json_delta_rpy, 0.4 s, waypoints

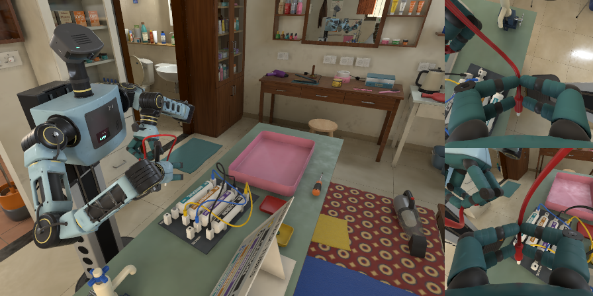R 426 -155 286, -14 86 -50, 99 16 0, 0, tips 19 -6 109, 19 9 110, -19 12 109, -19 -12 109. L 314 -111 276, -2 -54 -84, -100 5 -1, 0, tips 19 8 109, 19 -7 107, -19 -12 108, -19 12 109. Base. Camera 758 -809 764, -19 85 -49, 98 21 -1

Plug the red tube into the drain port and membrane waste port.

{"right": {"position": {"x": 30.6, "y": 2.0, "z": -46.5}, "rotation": {"roll": 10.6, "pitch": 1.7, "yaw": 0.0}, "thumb": {"thumb_x": 0.0, "thumb_y": 6.4, "thumb_z": -5.2}, "index": {"index_x": 0.0, "index_y": -10.7, "index_z": -8.5}, "middle": {"middle_x": 0.0, "middle_y": -9.1, "middle_z": -6.3}, "ring": {"ring_x": 0.0, "ring_y": 9.3, "ring_z": -6.4}}, "left": {"position": {"x": 34.6, "y": -18.4, "z": -40.3}, "rotation": {"roll": -24.3, "pitch": 1.2, "yaw": 2.9}, "thumb": {"thumb_x": 0.0, "thumb_y": -6.6, "thumb_z": -5.3}, "index": {"index_x": 0.0, "index_y": 7.1, "index_z": -5.1}, "middle": {"middle_x": 0.0, "middle_y": 8.5, "middle_z": -5.7}, "ring": {"ring_x": 0.0, "ring_y": -8.9, "ring_z": -6.1}}, "base": {"forward": 0.0, "left": 0.1, "turn_left": 0.0}}
